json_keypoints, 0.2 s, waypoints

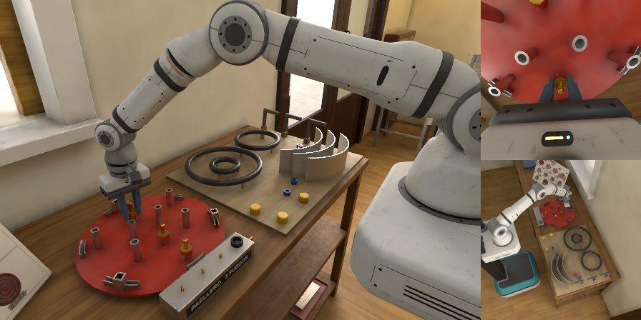R 706 238 49, 0 0 -100, 19 98 0, 25. Base. Camera 96 593 535, 52 -72 -46, -81 -59 0
{"arm": {"points": [705.8, 238.0, 168.7, 701.8, 216.2, 48.6, 710.2, 259.9, 48.7]}, "base": [0.0, 0.0, 0.000]}

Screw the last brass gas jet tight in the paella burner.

{"arm": {"points": [705.0, 238.2, 168.4, 698.8, 230.5, 48.4, 711.7, 245.9, 48.4]}}
